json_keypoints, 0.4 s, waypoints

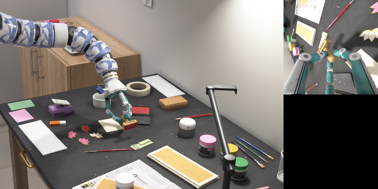R 694 -415 70, 3 -66 -75, 3 76 -66, 20, tips 0 -15 144, 17 7 145, -18 7 145. Camera -81 -1808 910, 47 77 -42, 86 -51 4
{"arm": {"points": [690.2, -335.9, 161.0, 693.1, -429.5, 83.5, 694.2, -399.6, 57.5], "thumb": [0.0, -15.5, 143.8], "index": [17.1, 7.0, 145.2], "middle": [-17.9, 7.4, 145.3]}}

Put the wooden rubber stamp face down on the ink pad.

{"arm": {"points": [711.4, -352.4, 238.7, 731.2, -391.6, 126.4, 737.3, -368.0, 121.9], "thumb": [0.0, -11.3, 141.8], "index": [4.1, 4.1, 140.2], "middle": [-5.6, 3.2, 139.5]}}
